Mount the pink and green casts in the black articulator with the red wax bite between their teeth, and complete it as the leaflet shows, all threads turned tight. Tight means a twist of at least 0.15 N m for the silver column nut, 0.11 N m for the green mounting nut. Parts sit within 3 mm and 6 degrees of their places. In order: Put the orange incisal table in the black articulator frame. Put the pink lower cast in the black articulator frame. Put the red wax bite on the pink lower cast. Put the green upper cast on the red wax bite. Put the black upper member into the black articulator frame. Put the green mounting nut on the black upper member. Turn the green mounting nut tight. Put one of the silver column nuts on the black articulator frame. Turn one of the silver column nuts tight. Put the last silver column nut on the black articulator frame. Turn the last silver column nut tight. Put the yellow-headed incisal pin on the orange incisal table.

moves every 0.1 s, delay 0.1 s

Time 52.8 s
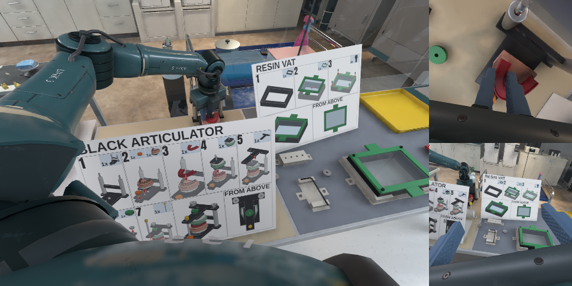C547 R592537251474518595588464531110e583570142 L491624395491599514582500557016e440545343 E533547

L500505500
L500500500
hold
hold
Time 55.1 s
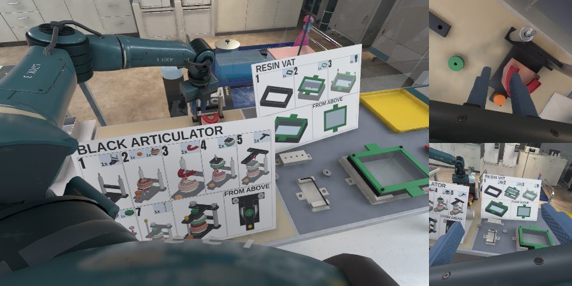C547 R592537251474518595588464531110e583570142 L479614394490598517586500552035e428540340 E533547

L449499497504508502540
L449499495504509502540
L449499491504510503540
L450500487504510503534
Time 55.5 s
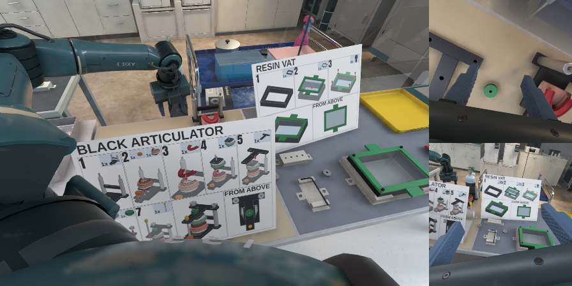C547 R592537251474518595588465531110e583570142 L457614391489596525592500540071e409540330 E533547

L452500483504510502500
L454500478505510502500
L457500473505510502500
L461500469505510501500
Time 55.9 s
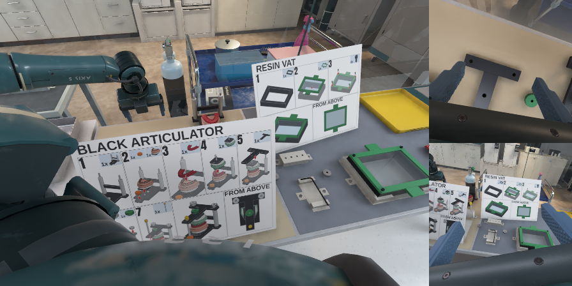C547 R592537251474518595588464531110e583570142 L437614381491594533597500525096e392539313 E533547

L465499466504509501500e470499449
L467499463504509501500e474500444
L469500462504509501500
L471501462504508501500
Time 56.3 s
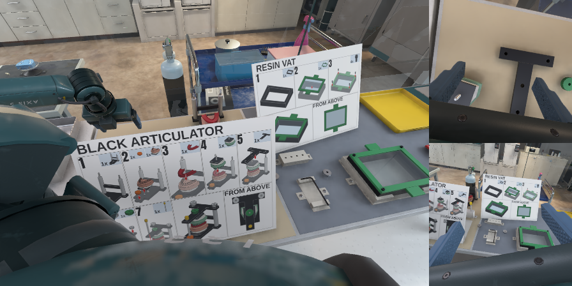C547 R592537251474518595588464531110e583570142 L423613366495591541599500511096e380539289 E533547

L474504466503506500500
L479506473502505500500
L485509483502504500500e497497475
L491511491501503500500e499501488
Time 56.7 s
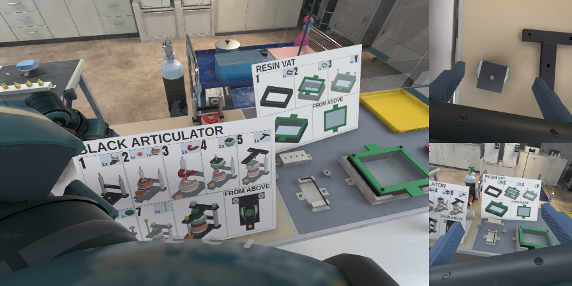C547 R592537251474518595588464531110e583570142 L414616354498589545600500503096e377536272 E533547

L496508497e499502495
hold
hold
hold
L500508501
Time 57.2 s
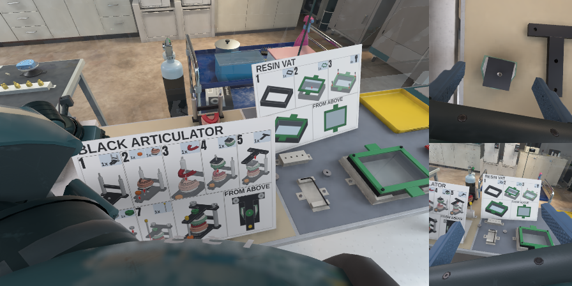C547 R592537251474518595588465531110e583570142 L413618353499589545600500502096e377536271 E533547

L500516502
L500521503501500500500
L500523503
L500522503
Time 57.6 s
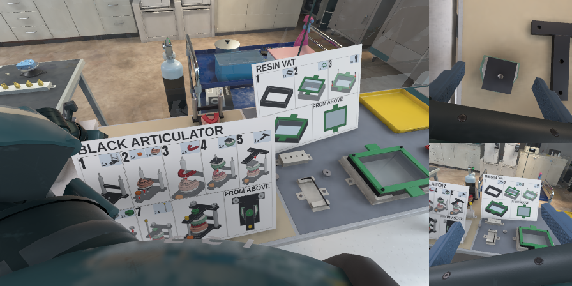C547 R592537251474518595588465531110e583570142 L413625354499589545600500502096e377538276 E533547

L500520503
L500517502
L500514502
L500510501
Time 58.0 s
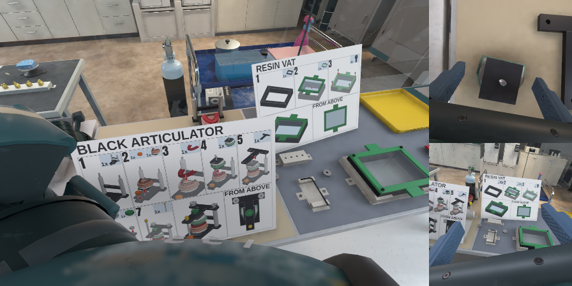C547 R592537251474518595588465531110e583570142 L413633355499589545600500502096e378540281 E533547

L500507501
L500504501
hold
hold
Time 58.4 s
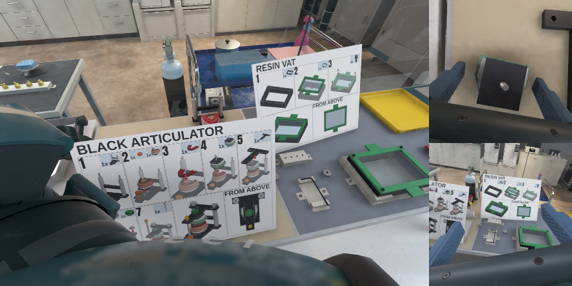C547 R592537251474518595588464531110e583570142 L413636355499589545600500502096e378541282 E533547

L500500500500500500460
L500500500500500500460
L500500500500500500460
L500500500500500500460
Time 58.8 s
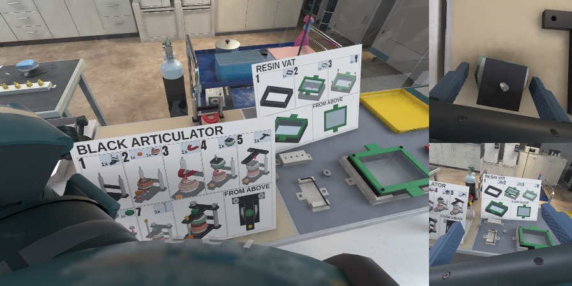C547 R592537251474518595588464531110e583570142 L413636355499589545600500502077e378541282 E533547

L500500500500500500460
L500500500500500500490
L500500500500500500490
L500500500500500500490
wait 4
L500489500
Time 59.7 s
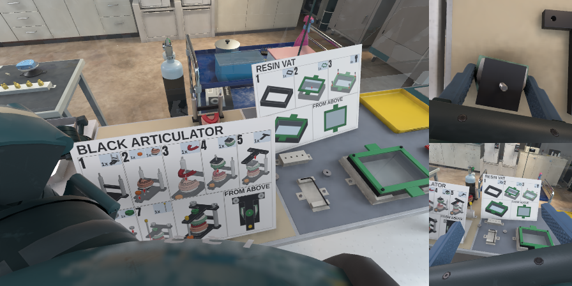C547 R592537251474518595588465531110e583570142 L413636355499589545600500502069e378541282 E533547

L501478501
L506469506500499500500
L511465513500498500500e500499499
L519468522500498500500e503502514
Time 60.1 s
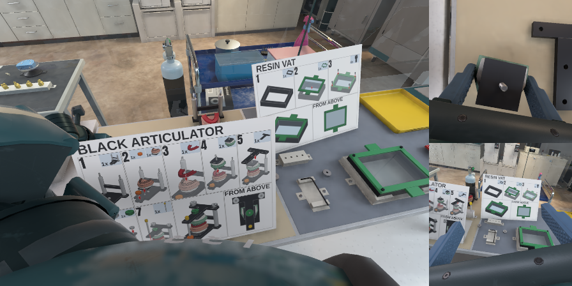C547 R592537251474518595588464531110e583570142 L415624358498589545600500503069e378539280 E533547

L526475531500498500500e507504530
L531484537500497500500
L533491539500497500500
L535496538501497500500
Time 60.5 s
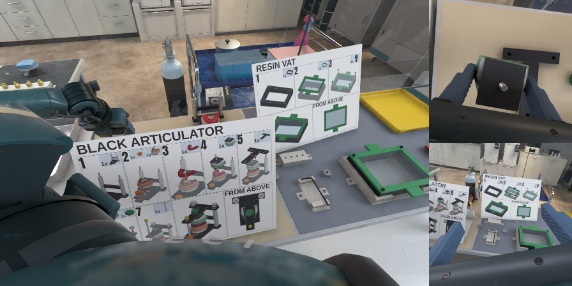C547 R592537251474518595588465531110e583570142 L427616373496589545600500507069e383540296 E533547

L536498536501497500500
L539499533500497500500
L542499530500497500500
L545499525501497500500
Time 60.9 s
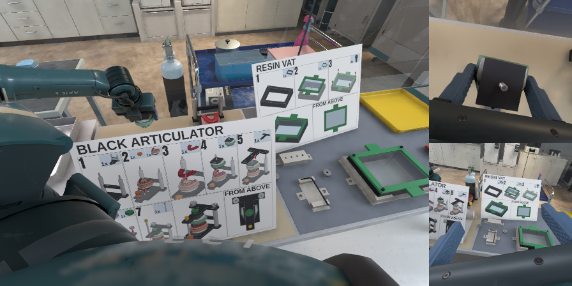C547 R592537251474518595588464531110e583570142 L444616388494589545599500512069e395539317 E533547

L546499520501497500500e536497537
L548499515500497500500e539496533
L550499512500497500500e540497530
L550500507500497500500
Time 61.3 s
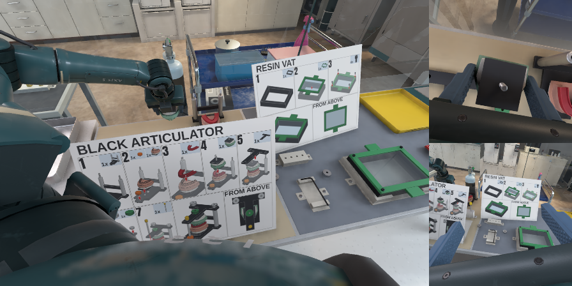C547 R592537251474518595588464531110e583570142 L465616395492589544599501517069e412539331 E533547

L550499504
L547500502500498500500
L542500502500498499500
L535500502500498499500
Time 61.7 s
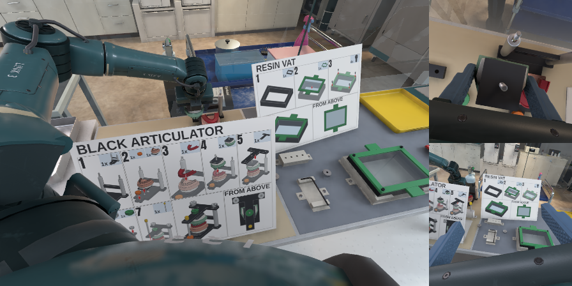C547 R592537251474518595588465531110e583570142 L485616397491589544598501520069e428540340 E533547

L529500501
L521501501501499500500
L515502501
L508501500
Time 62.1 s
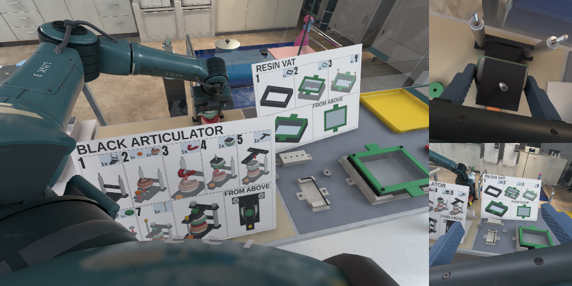C547 R592537251474518595588465531110e583570142 L494617398490589545598500522069e437541342 E533547

hold
hold
hold
L500500500
L499502501499499500500
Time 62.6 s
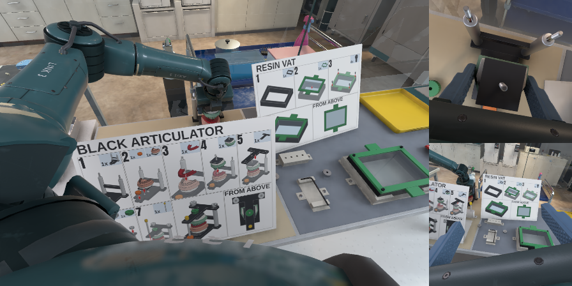C547 R592537251474518595588465531110e583570142 L495617397490589545598500521069e438541342 E533547

L499503501499498500500
L499504500
L500504500
L499504500
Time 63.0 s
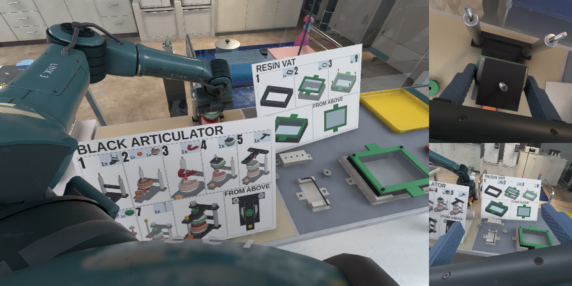C547 R592537251474518595588465531110e583570142 L495619398489589544597500523069e438542342 E533547

L500504500
L500505500
L500505500e504498501
L500499500e500499500
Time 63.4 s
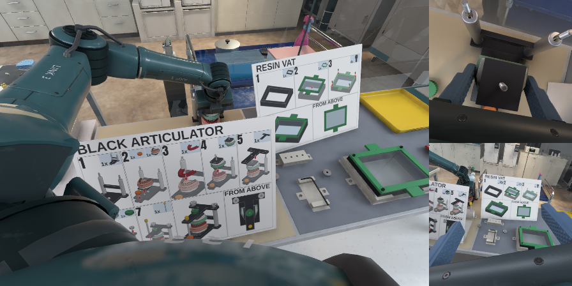C547 R592537251474518595588464531110e583570142 L495620398489589544597500523069e439542343 E533547

hold
hold
hold
hold
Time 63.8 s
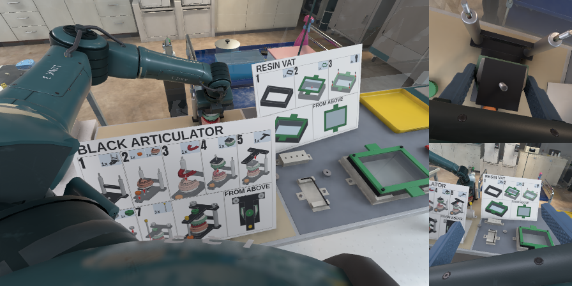C547 R592537251474518595588465531110e583570142 L495620398489589544597500523069e439542342 E533547

hold
L500500500500500500513
hold
L500500499
